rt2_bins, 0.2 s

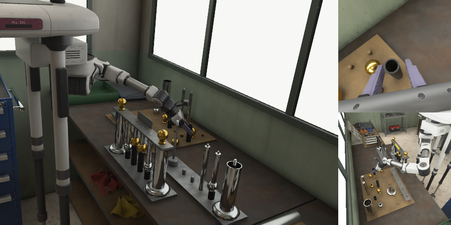R 775 -122 894, 58 -41 -70, -57 -82 0, 44. Base. Camera -270 -1229 1563, 59 72 -36, 79 -60 9

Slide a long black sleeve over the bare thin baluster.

0 128 128 128 128 128 128 245 128 128 128
